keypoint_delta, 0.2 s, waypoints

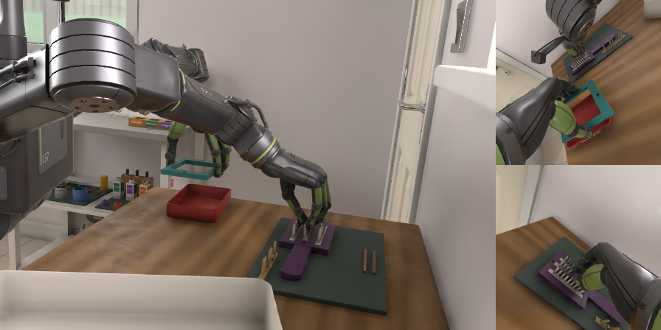R 128 288 812, 22 97 7, 97 -22 -7, 0, tips 16 40 124, 21 54 125, 4 52 125, -12 48 121, -28 50 109. L -88 236 914, 0 100 0, -97 0 25, 83, tips 15 1 125, 21 -97 126, 4 -97 125, -13 -97 122, -28 -93 107. Base. Camera 1137, 2 24 97, 100 -7 0

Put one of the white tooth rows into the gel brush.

R503501500498500499498501499t500508497i499495498m500498500r500499500l500500500 L499500499516500498488499506t501450493i499532500m501516499r501508501l500499500 B500500500
